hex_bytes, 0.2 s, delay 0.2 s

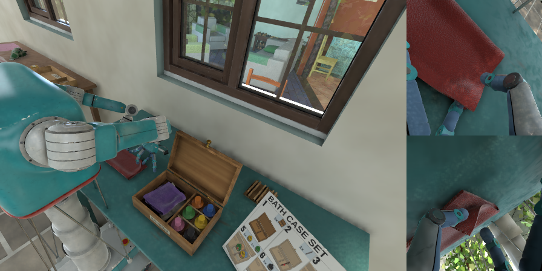R -250 771 728, -46 72 -52, -41 -69 -59, 27, tips 0 -20 123, 96 0 108, 0 20 123, -91 0 113. L -427 775 858, -36 72 -59, -44 -69 -58, 27, tips 0 20 123, 96 0 108, 0 -20 123, -96 0 109. Base. Camera 811, 6 61 79, 100 -10 0

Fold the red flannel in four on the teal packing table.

8097E97798C07F57E3C9E8008008008008008008008008008008008007F07E37738A6800808C93800800800800800800800800800800800800800800800
